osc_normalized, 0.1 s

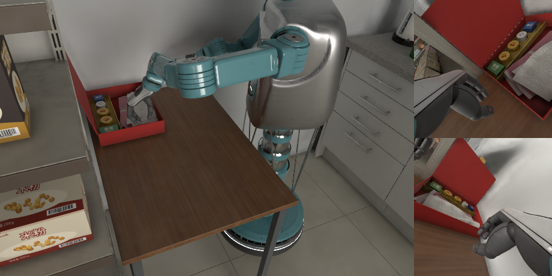R 453 -100 132, 34 -1 -94, 94 0 34, 22, tips 15 29 125, 21 65 126, 4 66 125. L 524 203 132, -16 -6 -99, -92 -35 17, 22, tips 15 -28 125, 21 -66 126, 4 -66 126. Base. Camera 222 1132 827, 6 -77 -63, -99 -11 4

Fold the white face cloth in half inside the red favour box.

[0.079, 0.015, -0.013, 0.036, 0.017, -0.029, 0.61, -0.001, 0.020, 0.000, 0.000, -0.018, 0.000, 0.000, -0.009, -0.004, 0.000, 0.000, 0.000, 0.000, 0.000, 0.000, 0.53, 0.000, 0.000, 0.000, 0.000, 0.000, 0.000, 0.000, 0.000, 0.000, 0.000, 0.000, 0.000]
